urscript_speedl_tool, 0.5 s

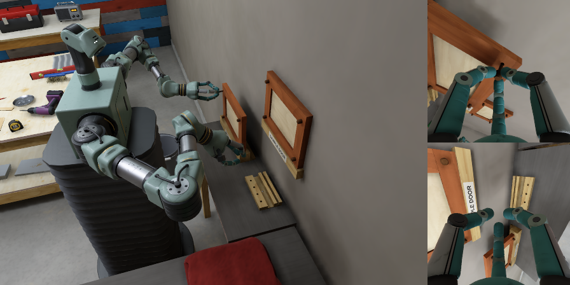R 49 752 795, 70 70 13, -70 64 31, 19, tips 0 -18 147, 15 9 147, -15 9 146. L -30 814 1329, 99 12 1, 5 -48 88, 11, tips 0 12 146, 12 -7 147, -12 -7 147. Base. Camera 1841, -3 65 76, 100 5 0

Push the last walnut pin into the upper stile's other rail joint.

speedl(in_tool([0.000, 0.000, 0.000, 0.00, 0.00, 0.00]), a=5) # right
rq_move(220) # right
set_thumb([0.000, 0.000, 0.000]) # right
set_index([0.000, 0.000, 0.000]) # right
set_middle([0.000, 0.000, 0.000]) # right
speedl(in_tool([0.001, 0.005, 0.016, 0.00, 0.00, 0.00]), a=5) # left
rq_move(255) # left
set_thumb([0.000, 0.000, 0.000]) # left
set_index([0.000, 0.000, 0.000]) # left
set_middle([0.000, 0.000, 0.000]) # left
set_base([0.000, 0.000, 0.000])
